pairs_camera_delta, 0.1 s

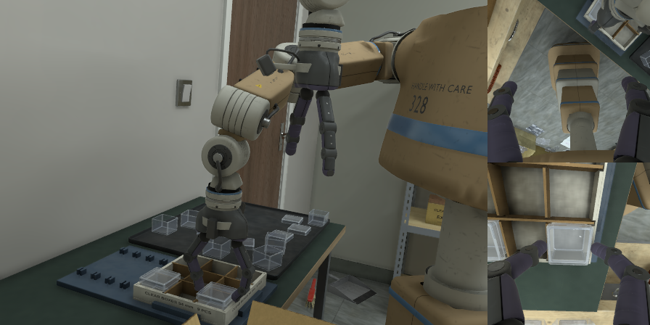R -45 216 790, -7 98 20, 91 14 -39, 54, tips 0 -35 146, 0 35 146. L 94 -11 671, -8 98 19, -23 -20 95, 126, tips 0 75 146, 0 -74 147. Base. Camera 422, 8 -98 -19

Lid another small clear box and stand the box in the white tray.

R: position x=+1 y=-14 z=-1 grip=+10 thumb thumb_x=+0 thumb_y=-5 thumb_z=+0 index index_x=+0 index_y=+4 index_z=+0 | L: position x=+0 y=+0 z=+0 | base forward=+0 left=+0 turn_left=+0.0
